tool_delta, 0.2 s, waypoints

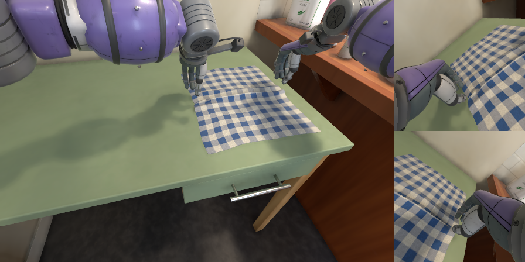R 275 290 524, 0 100 2, -23 -1 97, 17, tips 15 31 124, 21 63 126, 4 63 125, -12 64 122. L 0 290 459, 0 100 1, 14 1 -99, 16, tips 15 -31 124, 21 -63 125, 4 -62 125, -13 -63 121. Base. Head 6 46. Camera 1147, 0 72 70, 100 0 0

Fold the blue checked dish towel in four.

R501500500500500500508t500495500i500505500m500505500r500505500 L500500500500500500509t500505500i500495500m500494500r500495500 B500500500 E499500
